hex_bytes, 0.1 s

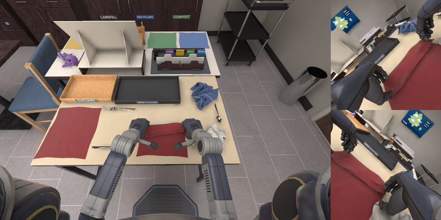R 106 665 314, -4 98 18, -21 -18 96, 31, tips 15 24 124, 21 70 125, 4 70 125, -12 70 122, -27 72 109. L -103 669 318, 3 98 18, -20 18 -96, 32, tips 15 -23 125, 21 -70 125, 4 -70 125, -13 -70 122, -27 -73 109. Base. Head 0 56. Camera 707, 0 83 56, 100 0 0

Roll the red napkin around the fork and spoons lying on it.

7EE80B7CE847803803AC88008008008008008008008008008008008008008008007F07F57C07B98047FEACC800800800800800800800800800800800800800800800800800800800800
